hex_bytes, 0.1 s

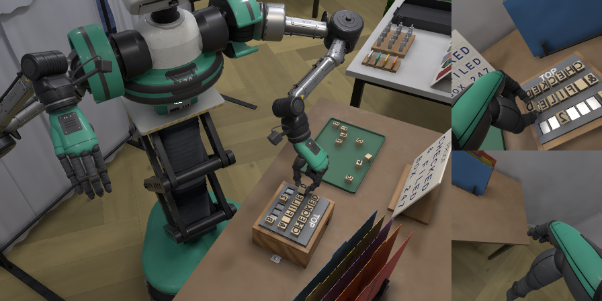R -291 589 561, 0 100 0, 48 0 -88, 96, tips 15 -12 123, 21 106 124, 4 106 125, -13 107 122, -28 104 102. L 169 830 707, -18 98 -7, -84 -11 53, 6, tips 15 -32 124, 15 -61 125, 7 -45 63, -11 -43 56, -22 -42 51. Base. Camera 954, -3 70 72, 100 5 0

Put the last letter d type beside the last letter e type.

8008008008008008000008008008008008008008008008008008008008008008007F47FA82D7F7801804FFF800800800800800800800800800800800800800800800800800800
